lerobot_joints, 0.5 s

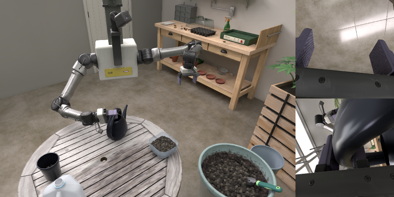R joints 37 36 -45 101 133 -43 27, 509 -61 189, 7 100 7, -22 8 -97, 22. L joints 137 76 -123 113 104 -98 35, 411 432 318, 0 0 -100, 0 -100 0, 94. Torso joints 249. Base. Camera 1527 -56 952, -82 16 -54, 20 98 0
{"right_j1.pos": 36.9, "right_j2.pos": 36.2, "right_j3.pos": -45.1, "right_j4.pos": 101.0, "right_j5.pos": 133.5, "right_j6.pos": -43.0, "right_j7.pos": 26.9, "right_grip.pos": 23, "left_j1.pos": 137.0, "left_j2.pos": 76.3, "left_j3.pos": -123.2, "left_j4.pos": 113.4, "left_j5.pos": 104.5, "left_j6.pos": -97.7, "left_j7.pos": 35.0, "left_grip.pos": 100, "t1.pos": 249.2, "forward.pos": 0.0, "left.pos": 0.0, "turn_left.pos": 0.0}

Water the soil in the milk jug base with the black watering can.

{"right_j1.pos": 38.3, "right_j2.pos": 36.2, "right_j3.pos": -45.0, "right_j4.pos": 101.0, "right_j5.pos": 133.5, "right_j6.pos": -42.9, "right_j7.pos": 28.5, "right_grip.pos": 17, "left_j1.pos": 137.0, "left_j2.pos": 76.1, "left_j3.pos": -123.2, "left_j4.pos": 113.3, "left_j5.pos": 104.5, "left_j6.pos": -97.6, "left_j7.pos": 35.0, "left_grip.pos": 100, "t1.pos": 249.4, "forward.pos": -0.1, "left.pos": 0.1, "turn_left.pos": 0.0}
